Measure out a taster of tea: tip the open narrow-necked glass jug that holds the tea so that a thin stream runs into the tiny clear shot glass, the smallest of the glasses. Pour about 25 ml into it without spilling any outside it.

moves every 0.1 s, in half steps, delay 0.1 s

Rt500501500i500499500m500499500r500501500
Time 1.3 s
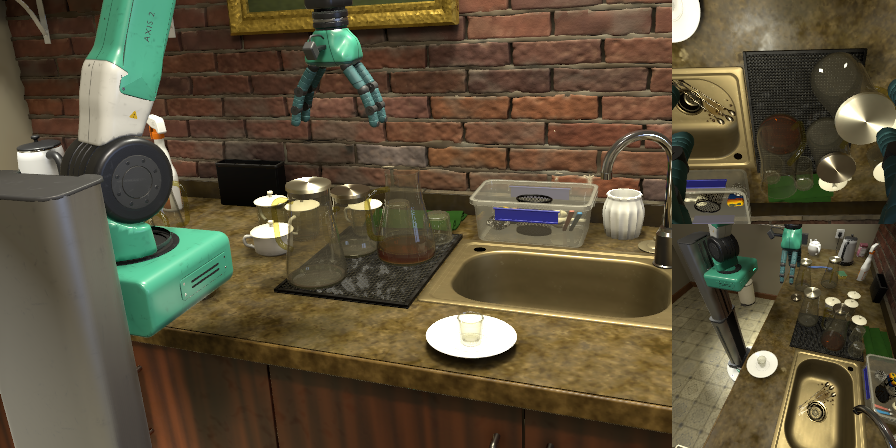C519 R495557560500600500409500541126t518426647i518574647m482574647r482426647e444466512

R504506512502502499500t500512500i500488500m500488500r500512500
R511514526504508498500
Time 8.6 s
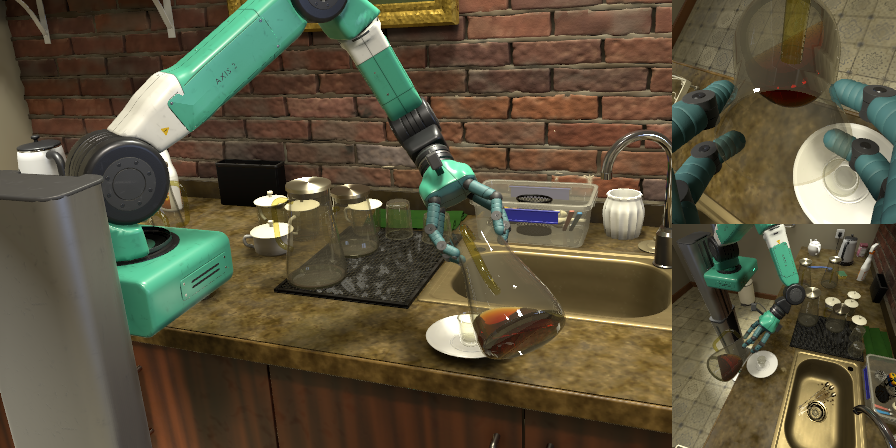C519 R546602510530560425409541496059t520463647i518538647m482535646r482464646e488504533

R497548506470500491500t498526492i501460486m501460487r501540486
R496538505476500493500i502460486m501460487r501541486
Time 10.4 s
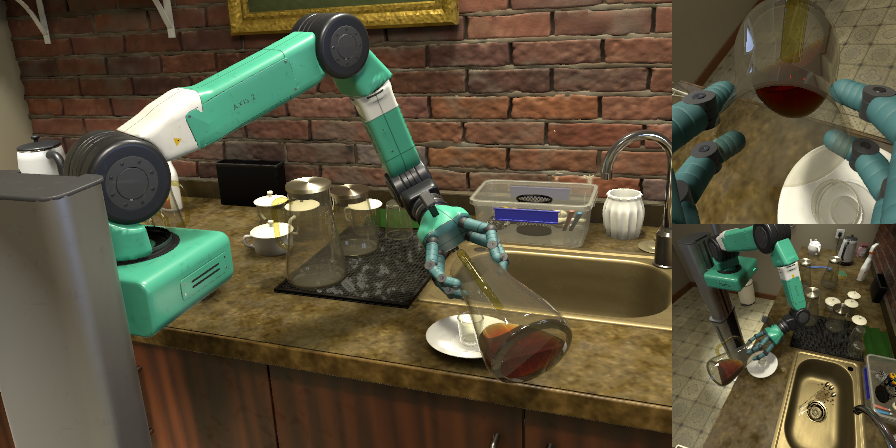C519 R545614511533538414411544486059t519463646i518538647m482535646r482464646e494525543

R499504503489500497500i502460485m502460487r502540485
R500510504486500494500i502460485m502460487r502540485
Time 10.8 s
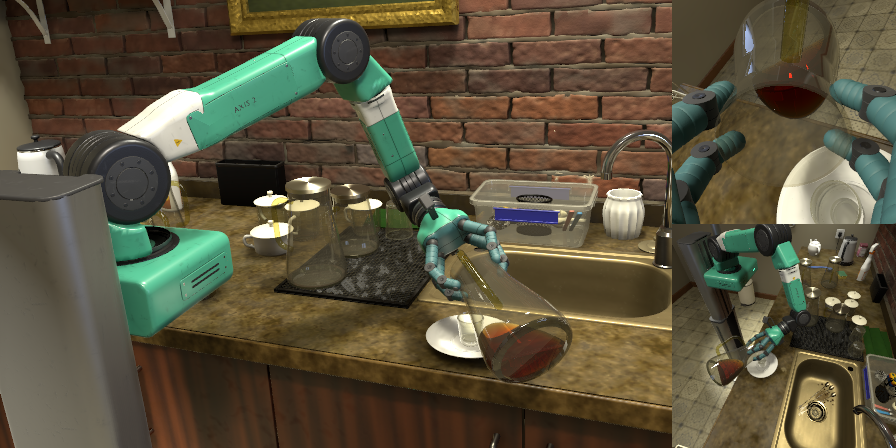C519 R546615511533535412412545484059t519463646i518538647m482535646r482464646e494528544

R497516504484500495500i502460485m502460487r502540486
R499516503484500495500i502460485m502460487r502540486
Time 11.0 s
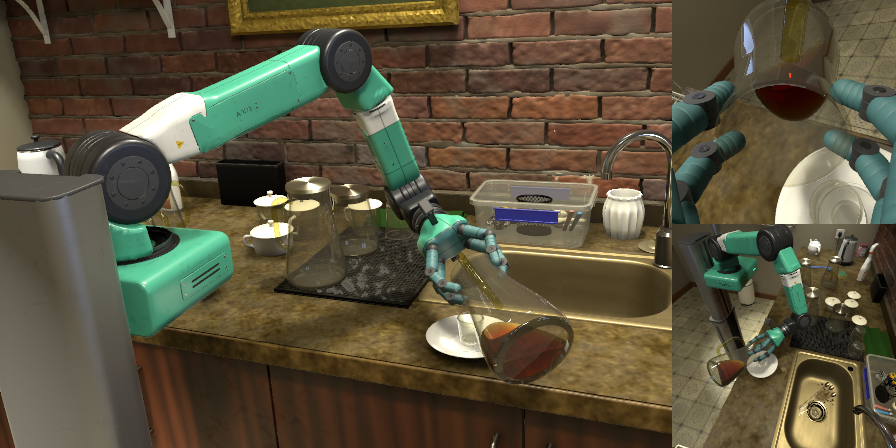C519 R546617511534530411413546482059t519463646i518538647m482535646r482464646e495532545

R499516503484500495500i502460485m502460487r502540486
R499516503486500494500i502460485m502461487r502540486
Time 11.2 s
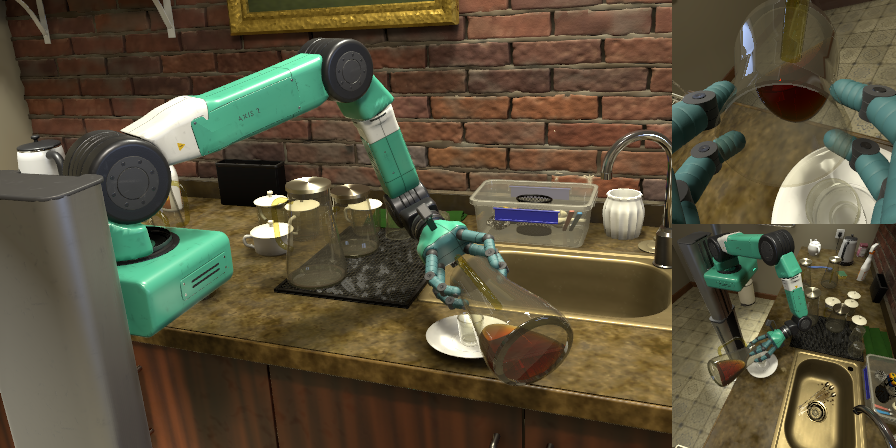C519 R546618512534526410413546480058t519463646i518538647m482535646r482464646e495536546

R499512503486500496500i502460485m502461487r502540486
R499510503486500496500i502460485m502460487r502540486
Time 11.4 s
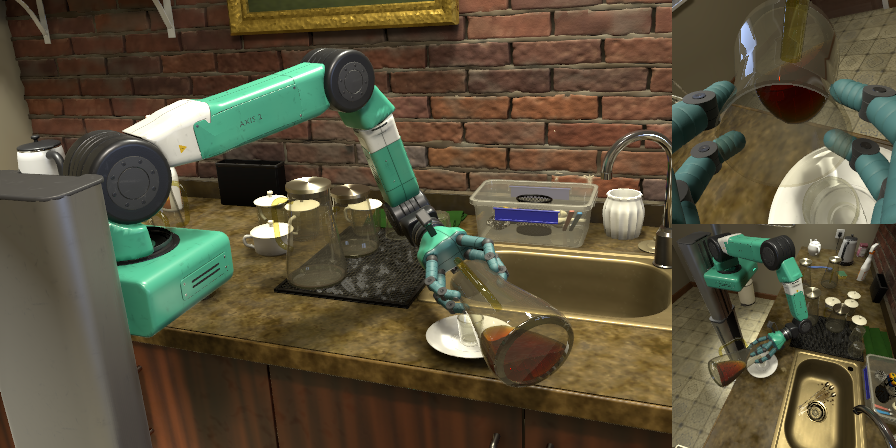C519 R546620512534522409414546479058t519463646i518538647m482536645r482464646e495540547

R499510503489500497500i502460485m502460487r502540486
R499510503489498497500i503460485m502460487r502540485
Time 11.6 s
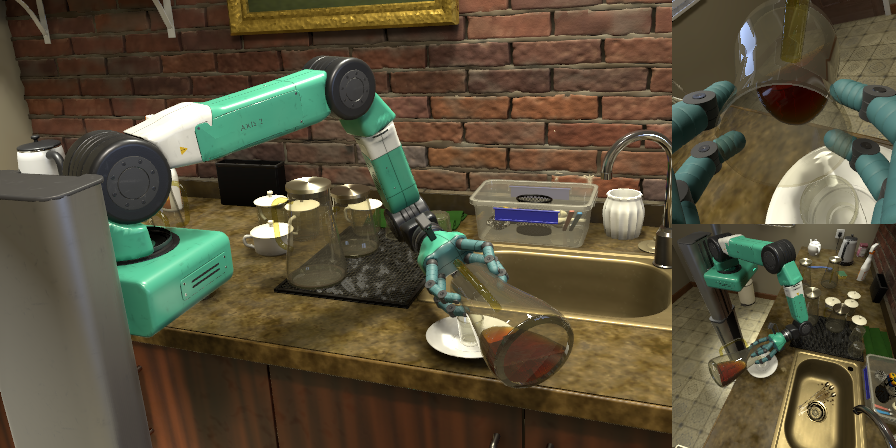C519 R546621512534519408414546477058t519463646i518538647m482536645r482464646e495543548

R500506500i503460485m503460487r503540485
R500504500492500498500i503460485m503461488r503540486
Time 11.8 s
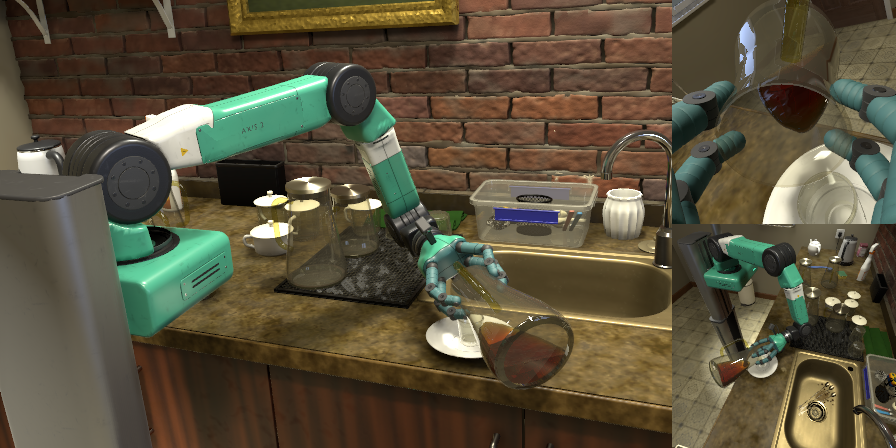C519 R546623513535517408415546476058t519463646i518538647m482536645r482464646e495545548

Ri503460485m503461488r503540486
Ri503460485m503460488r503540486
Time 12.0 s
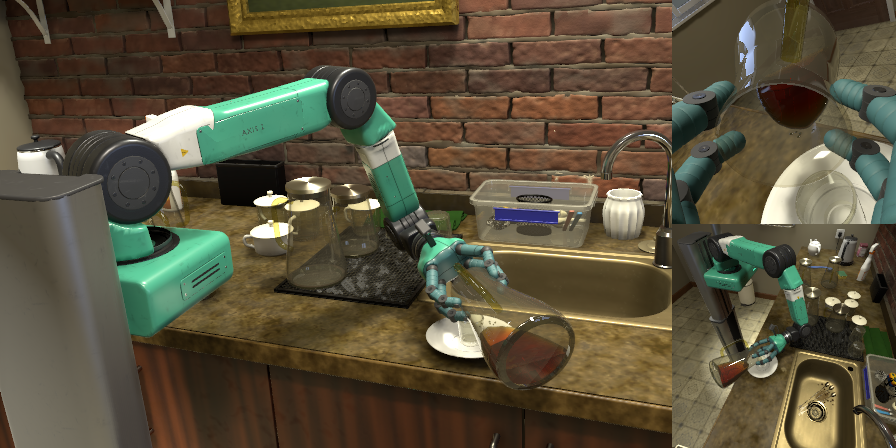C519 R546623513535516408415546476058t519463646i518538647m482536645r482464646e496547548

Ri503460485m503460488r503540486
Ri503460485m503460488r503540486
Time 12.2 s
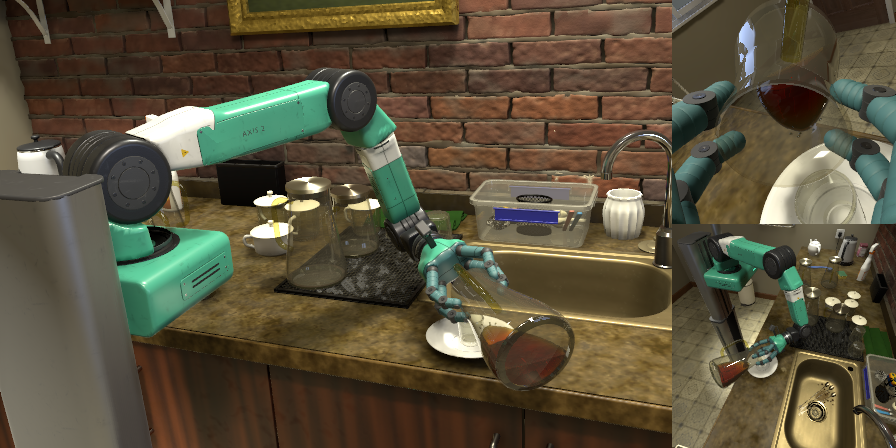C519 R546624513535516408415546476058t519463646i518538647m482536645r482464646e496547549

Ri503460485m503461488r503540486
Ri503460485m503461488r503540486
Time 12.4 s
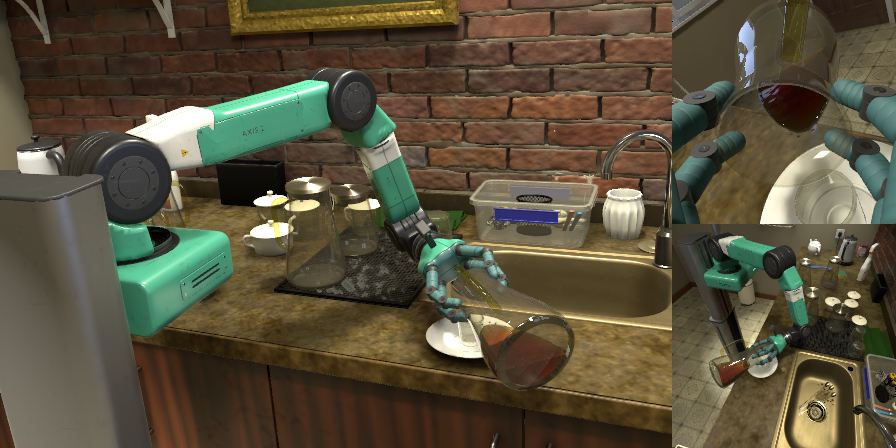C519 R546623513535516408415546476058t519463646i518538647m482536645r482464646e496547549

Ri503460485m503461488r503540486
Ri503460485m503461488r503540486
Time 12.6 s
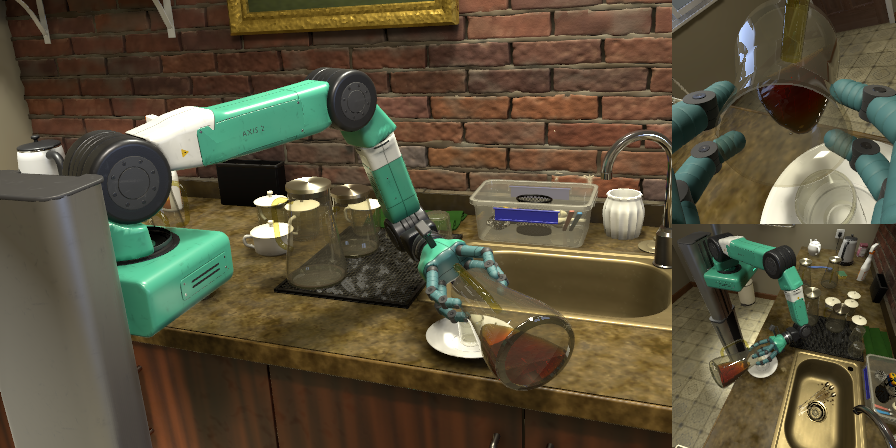C519 R546624513535516408415546476058t519463646i518538647m482536645r482464646e496547549

R498498501492500498500i503460485m503461488r503540486
R498496501488500495500i503460485m503461488r503540486
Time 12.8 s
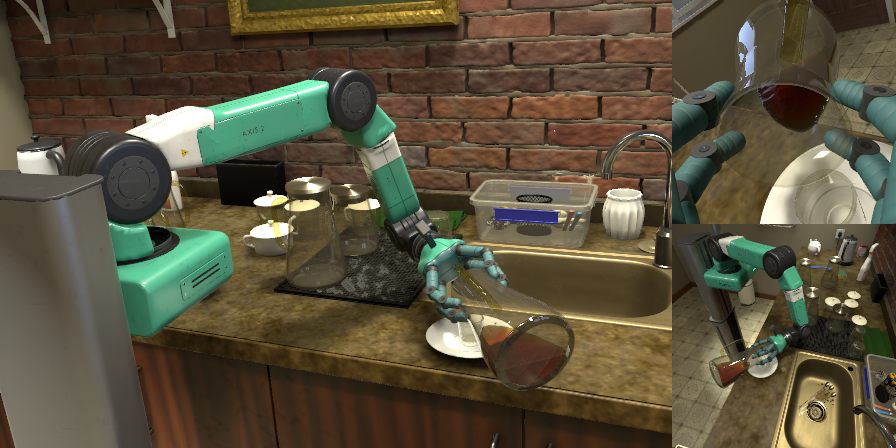C519 R546623513535516408415546476058t519463646i518538647m482536645r482464646e496547548

R496496502488500495500i503460485m503461488r503540486
R499496503488500495500i503460485m503461488r503540486
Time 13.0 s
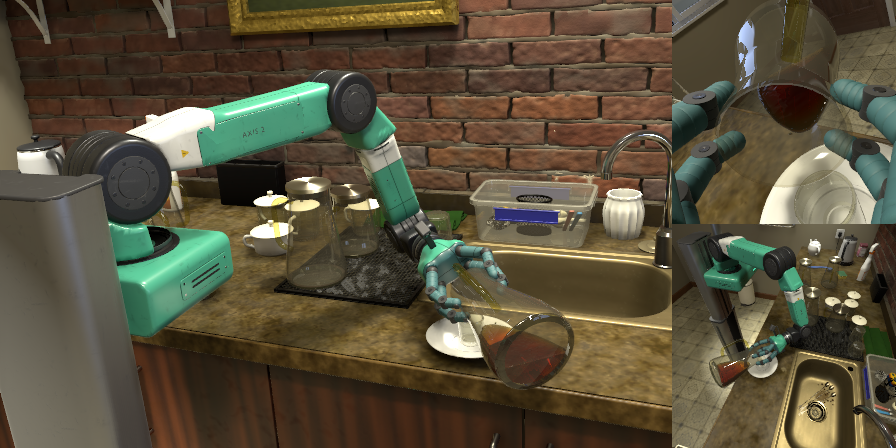C519 R546623513535513407415547475058t519463646i518538647m482536645r482464646e496548549

R499496503489500497500i503460485m503461488r503540486
Ri503460485m503461488r503540486
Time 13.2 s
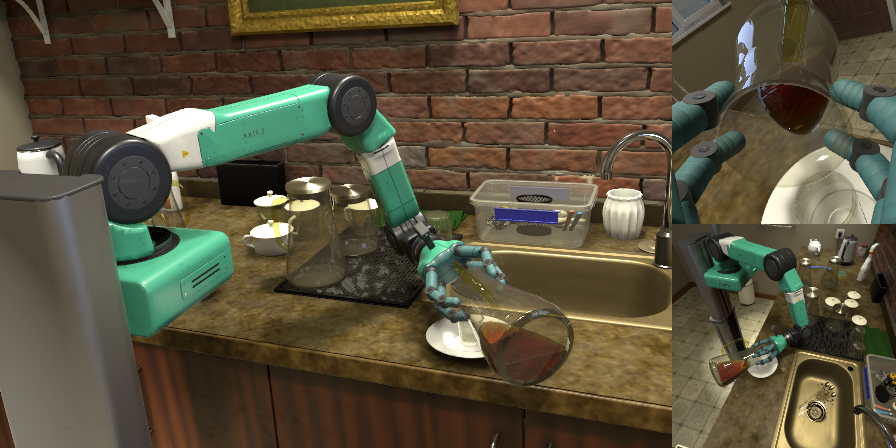C519 R546623513535511407416547474058t519463646i518538647m482536645r482464646e495550549

Ri503460485m503461488r503540486
R497498499495500498500i503460485m503461488r503540486
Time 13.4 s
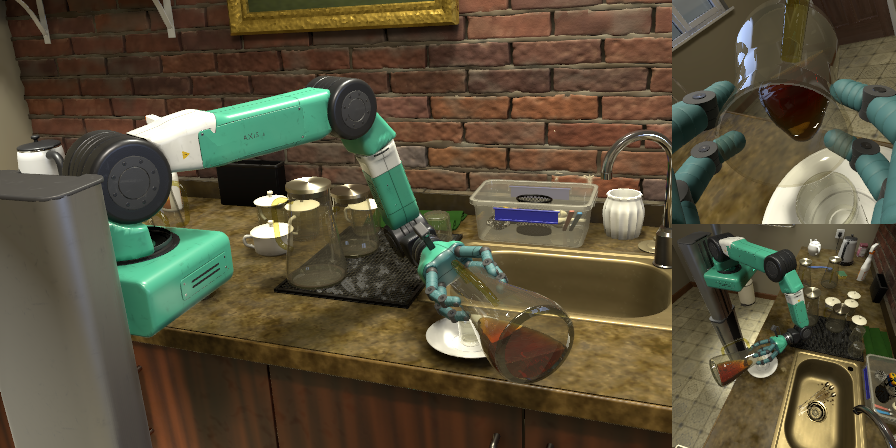C519 R546623513535509407416547473058t519463646i518538647m482536645r482464646e495551549

Ri503460485m503461488r503540486
Ri503460485m503461488r503540486
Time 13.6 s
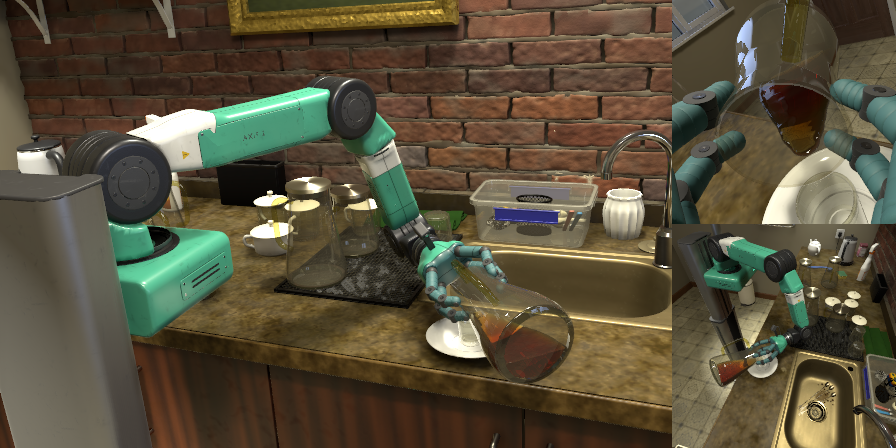C519 R546623513535509407416547473058t519463646i518538647m482536645r482464646e495551549

Ri503460485m503461488r503540486
Ri503460485m503461488r503540486
